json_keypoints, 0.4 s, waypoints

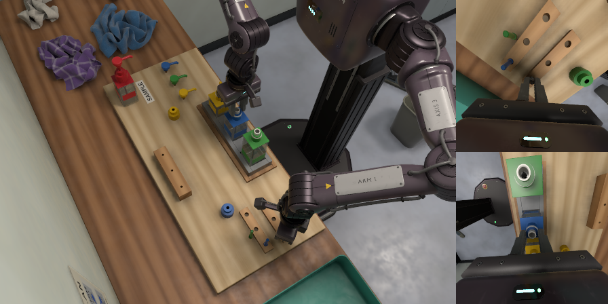R 378 4 181, 0 0 -100, 100 1 0, 25. L 425 351 62, 0 0 -100, -79 -62 0, 10. Base. Camera 770 558 1168, -26 -40 -88, -86 50 3
{"right": {"points": [378.7, 3.7, 300.9, 355.9, 3.9, 181.0, 400.8, 4.3, 180.8]}, "left": {"points": [424.7, 351.3, 182.3, 412.8, 341.8, 62.3, 436.3, 360.3, 62.3]}, "base": [0.0, 0.0, 0.000]}

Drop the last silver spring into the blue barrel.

{"right": {"points": [381.0, 1.7, 322.0, 344.7, 1.8, 202.1, 416.6, 2.4, 201.9]}, "left": {"points": [424.6, 349.0, 203.7, 413.9, 340.4, 83.7, 435.0, 357.0, 83.6]}, "base": [-0.1, 0.1, 0.000]}
